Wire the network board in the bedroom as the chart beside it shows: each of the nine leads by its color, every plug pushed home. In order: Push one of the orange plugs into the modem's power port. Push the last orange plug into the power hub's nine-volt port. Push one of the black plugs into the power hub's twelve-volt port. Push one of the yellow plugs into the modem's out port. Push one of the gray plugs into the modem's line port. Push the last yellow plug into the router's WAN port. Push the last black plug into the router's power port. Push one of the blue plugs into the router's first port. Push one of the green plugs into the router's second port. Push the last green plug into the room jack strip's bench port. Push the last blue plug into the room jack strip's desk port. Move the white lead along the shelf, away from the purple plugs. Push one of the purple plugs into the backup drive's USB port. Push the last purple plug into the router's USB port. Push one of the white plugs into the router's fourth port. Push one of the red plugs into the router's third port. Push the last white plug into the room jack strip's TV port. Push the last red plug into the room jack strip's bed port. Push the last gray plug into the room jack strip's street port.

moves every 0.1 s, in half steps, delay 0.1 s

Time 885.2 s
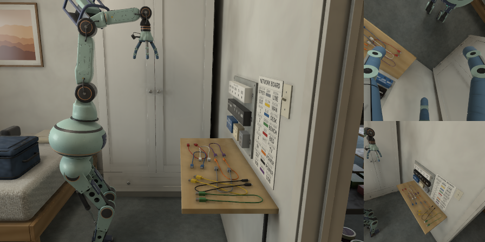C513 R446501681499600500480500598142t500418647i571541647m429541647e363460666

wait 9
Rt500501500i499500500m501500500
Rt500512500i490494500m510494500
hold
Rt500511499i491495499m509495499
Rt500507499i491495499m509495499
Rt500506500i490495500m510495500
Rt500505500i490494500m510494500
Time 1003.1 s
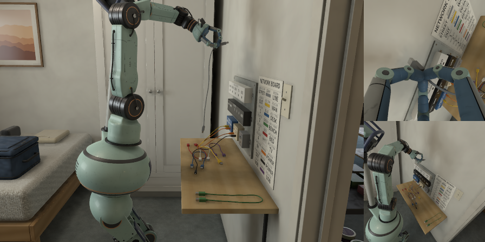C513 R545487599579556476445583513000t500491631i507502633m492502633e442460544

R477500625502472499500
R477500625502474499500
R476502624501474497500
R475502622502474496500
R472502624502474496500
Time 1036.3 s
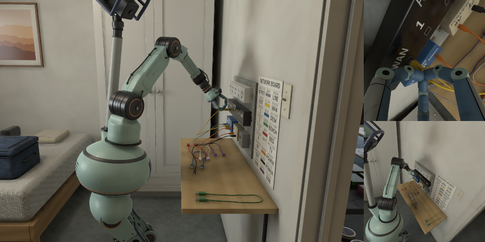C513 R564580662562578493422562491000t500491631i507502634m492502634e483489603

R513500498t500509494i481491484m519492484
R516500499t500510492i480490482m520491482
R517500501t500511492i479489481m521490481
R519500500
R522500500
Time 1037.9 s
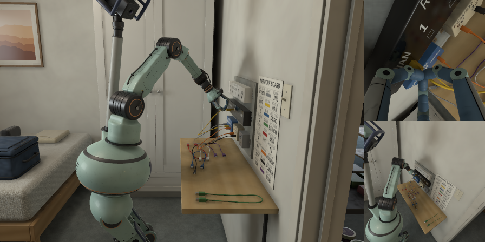C513 R566580662563578493422562492000t500491632i507501635m493501635e484490603

hold
Rt500510492i481492482m519492482
Rt500501496i493498490m507499490
Rt500491500i507507496m494507496
Rt500487502i512510498m488510498
Ri514511500m487511501
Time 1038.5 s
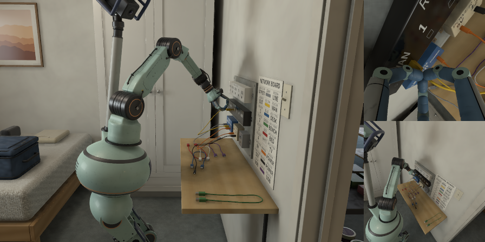C513 R566580662562578493422562492005t500487631i508503631m491503631e484490603

Rt500494501i510506502m491507502
Ri504502501m497503501
hold
Ri499500500
R498500501m500499500
R487492502
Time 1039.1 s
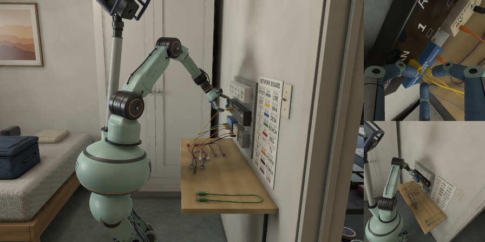C513 R566580662562578493422562491029t500478633i520511633m481512633e484490603

R471478503
R450466490500506500500
R432462466501516502500
R430474438503528505500
R443496413503538505500
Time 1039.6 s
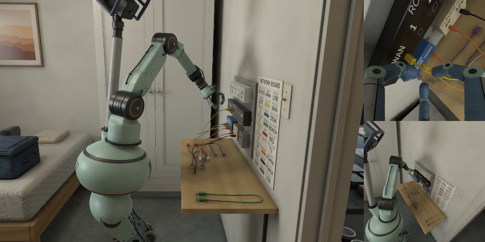C513 R555574659562578490422562496029t500478633i519511633m480511633e478483599

R456518397503546505500
R464532392503550505500
R469540391503552505500
R474544392502552503500
R478548395502550503500
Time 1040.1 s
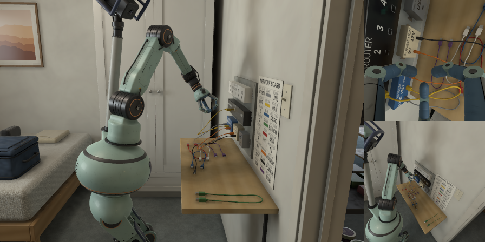C513 R543578632551581471425559530028t500478633i519511633m480511633e474476590

R478550395504550502500
R478550395503552501500
R476552396502552499500
R477552400502550499500
R476554398502552499500
